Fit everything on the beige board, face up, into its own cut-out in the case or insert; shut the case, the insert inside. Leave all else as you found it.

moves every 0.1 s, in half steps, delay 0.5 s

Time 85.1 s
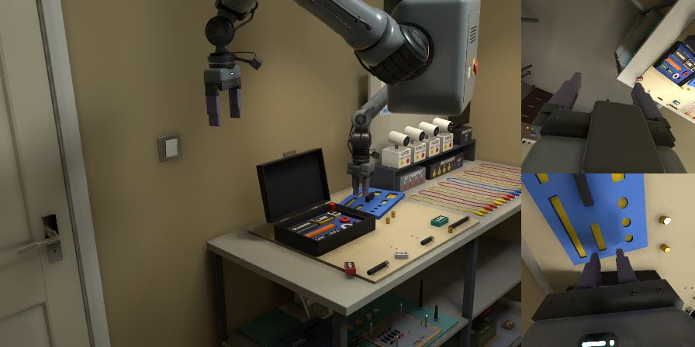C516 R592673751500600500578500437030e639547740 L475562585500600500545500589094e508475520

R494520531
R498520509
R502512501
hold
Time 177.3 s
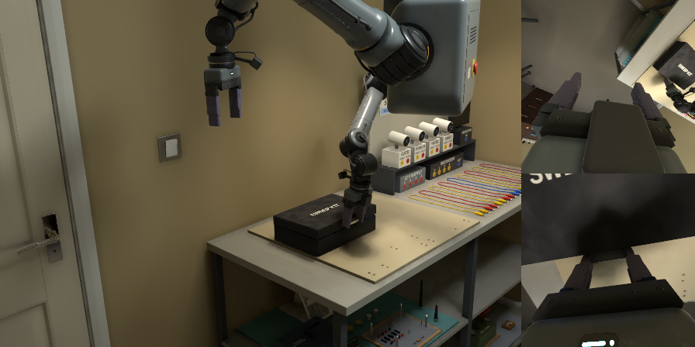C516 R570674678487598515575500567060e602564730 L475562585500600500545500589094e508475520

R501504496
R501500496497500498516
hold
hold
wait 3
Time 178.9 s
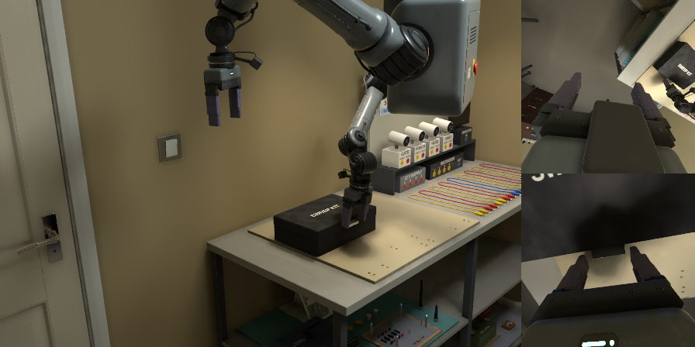C516 R571671677488599513575500566076e603563731 L475562585500600500545500589094e508475520

R531460509
R518478506
R509492505
R502498501
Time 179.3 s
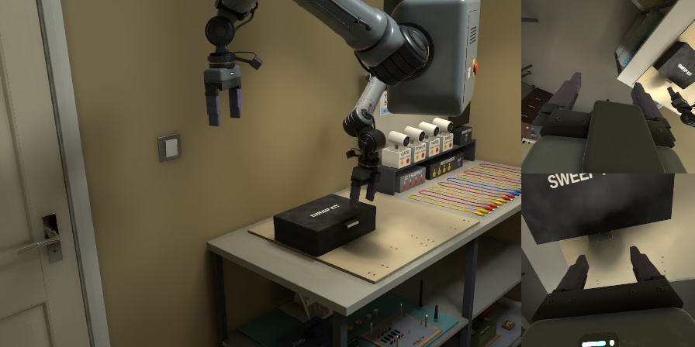C516 R579652677488599512575501567076e606555736 L475562585500600500545500589094e508475520

hold
hold
hold
hold
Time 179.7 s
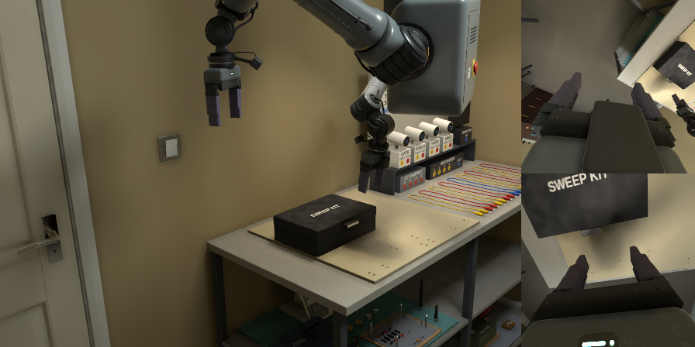C516 R585642679488599512575500567076e611550739 L475562585500600500545500589094e508476520

hold
hold
hold
hold
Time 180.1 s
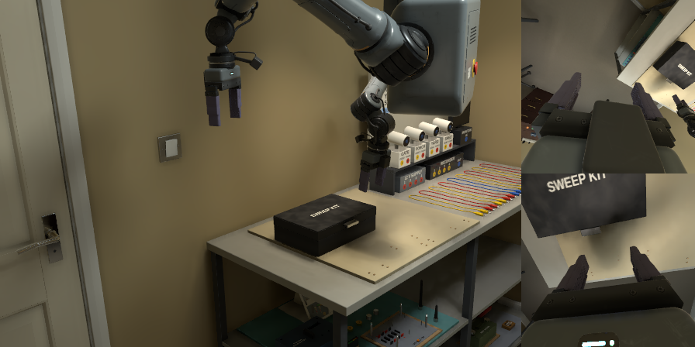C516 R586642679489599513575500567076e611550739 L475562585500600500545500589094e508475520

hold
hold
hold
hold
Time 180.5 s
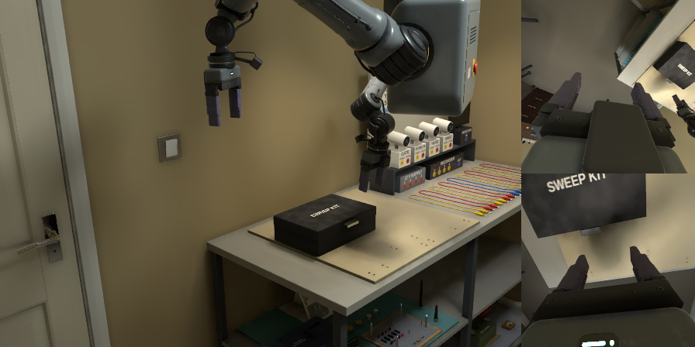C516 R586642679489599513575500567076e611550739 L475562585500600500545500589094e508475520

hold
hold
hold
hold
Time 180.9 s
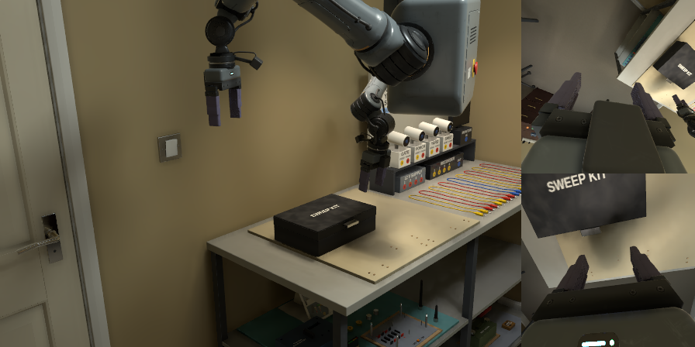C516 R586642679489599513575500567076e611550739 L475562585500600500545500589094e508475520

done
